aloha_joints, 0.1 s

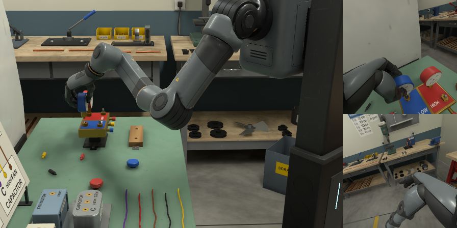R joints -64 31 43 144 -120 39 -111, 337 -377 287, 62 45 -64, 49 -86 -12, 96, tips 17 -13 122, 29 106 123, 6 107 125, -18 107 121. L joints 4 38 -6 106 12 -70 73, 592 400 181, 27 -23 -94, -66 -75 -1, 21, tips 16 -26 123, 25 -64 125, 6 -63 124, -14 -63 121. Torso joints 781. Base. Camera -709 1114 671, 71 -61 -35, -65 -76 0
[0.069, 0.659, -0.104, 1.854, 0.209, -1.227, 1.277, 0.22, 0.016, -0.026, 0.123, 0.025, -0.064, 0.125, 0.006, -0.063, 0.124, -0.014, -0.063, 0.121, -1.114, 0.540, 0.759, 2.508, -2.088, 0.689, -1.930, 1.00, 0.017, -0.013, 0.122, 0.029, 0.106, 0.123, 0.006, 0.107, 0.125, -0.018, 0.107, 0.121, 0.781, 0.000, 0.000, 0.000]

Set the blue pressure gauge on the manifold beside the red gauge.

[0.065, 0.653, -0.122, 1.838, 0.184, -1.206, 1.276, 0.07, 0.025, -0.077, 0.095, 0.022, -0.033, 0.110, 0.006, -0.046, 0.116, -0.013, -0.053, 0.117, -1.115, 0.539, 0.759, 2.508, -2.087, 0.687, -1.932, 1.00, 0.017, -0.013, 0.122, 0.029, 0.106, 0.124, 0.006, 0.107, 0.125, -0.018, 0.107, 0.121, 0.781, 0.000, 0.000, 0.000]
